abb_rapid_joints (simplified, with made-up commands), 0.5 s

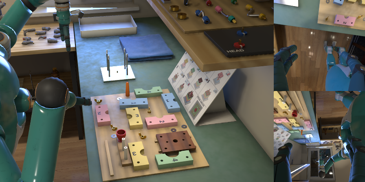R joints 41 67 39 128 132 -101 -105, 302 -243 332, 8 76 -64, -100 10 -1, 126, tips 0 -75 146, 12 74 147, -12 74 147. L joints 101 94 -41 124 -58 109 -26, 351 285 307, 0 -1 -100, 3 -100 1, 106, tips 0 62 146, 12 -61 147, -12 -61 147. Torso joints 415. Base. Camera 309 -1092 877, 21 83 -52, 97 -25 0
T_ROB_R: MoveAbsJ [41.3,66.7,39.3,127.9,131.7,-101.5,-105.1], v10, fine, tool0;
T_ROB_R: g_MoveTo 126.1;
T_ROB_R: Set_thumb [0.0,-74.9,145.6];
T_ROB_R: Set_index [11.5,73.7,146.7];
T_ROB_R: Set_middle [-11.5,73.7,146.7];
T_ROB_L: MoveAbsJ [101.5,94.3,-40.7,123.5,-58.2,109.2,-25.7], v10, fine, tool0;
T_ROB_L: g_MoveTo 106.2;
T_ROB_L: Set_thumb [0.0,62.4,145.8];
T_ROB_L: Set_index [11.5,-60.9,146.9];
T_ROB_L: Set_middle [-11.5,-60.9,146.9];
Set_torso [415.5];
Set_base [0.0,0.0,0.0];

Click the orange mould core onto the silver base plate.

T_ROB_R: Set_index [11.5,73.6,146.8];
T_ROB_R: Set_middle [-11.5,73.6,146.8];
T_ROB_L: MoveAbsJ [93.9,82.0,-47.2,118.5,-73.5,100.4,-22.8], v300, fine, tool0;
T_ROB_L: g_MoveTo 74.7;
T_ROB_L: Set_thumb [0.0,49.8,146.0];
T_ROB_L: Set_index [11.5,-39.9,146.9];
T_ROB_L: Set_middle [-11.5,-39.9,146.9];
